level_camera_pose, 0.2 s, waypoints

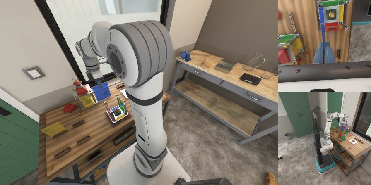R -242 378 444, 0 100 0, 60 0 -80, 2. Base. Camera 707, 0 70 72, 100 0 0
R439595361500600500560500420002 B500500500

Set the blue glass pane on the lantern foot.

R446597369500600500559500420000
